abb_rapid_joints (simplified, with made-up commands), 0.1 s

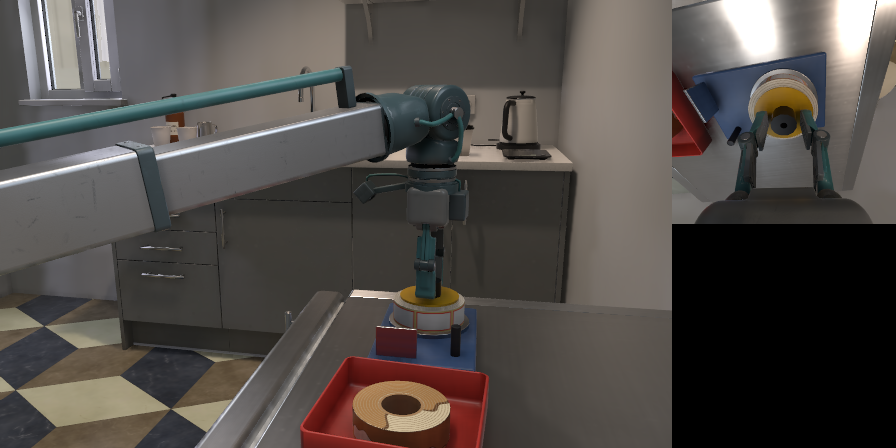R joints -47 98 250 250 0 -98 54, 696 698 80, 0 0 -100, 12 99 0, 42. Torso joints 528. Camera 759 -88 346, -23 94 -23, 97 24 -1
MoveAbsJ [-47.2,98.4,250.3,250.3,0.0,-98.3,54.1], v10, fine, tool0;
g_MoveTo 41.7;
Set_torso [527.8];

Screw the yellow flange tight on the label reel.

MoveAbsJ [-47.2,98.4,250.3,250.3,0.0,-98.3,19.1], v10, fine, tool0;
